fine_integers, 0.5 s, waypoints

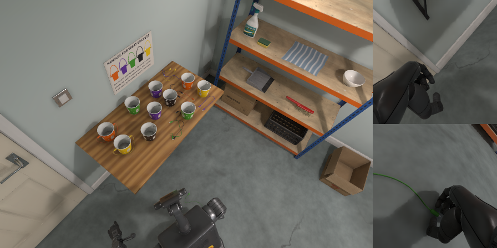R 197 -346 -2, -2 11 -99, 29 -95 -11, 12, tips 17 28 106, 18 66 107, 6 44 74, -10 40 66, -21 39 59. L 473 334 446, 17 -2 -99, -98 9 -17, 12, tips 17 -28 107, 18 -66 108, 7 -44 74, -10 -40 66, -22 -39 60. Base. Camera 137 123 2143, 38 -36 -85, -60 -80 7
19710,-34571,-213,-30014,-4408,106,1177,1696,2800,10620,1775,6597,10733,649,4357,7410,-965,4021,6602,-2150,3877,5924,47337,33378,44647,-20376,22302,-1971,1166,1692,-2823,10663,1750,-6611,10807,651,-4367,7416,-985,-4020,6610,-2162,-3884,5976,0,0,0

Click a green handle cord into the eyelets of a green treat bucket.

19650,-34632,-325,-30002,-4412,153,431,1696,3300,10620,1758,6096,10794,649,4360,7422,-946,4035,6566,-2044,3858,5858,47344,33379,44640,-20374,22299,-1964,1193,1683,-2748,10671,1750,-6646,10838,651,-4371,7430,-987,-4025,6614,-2143,-3877,5976,-4,3,-1
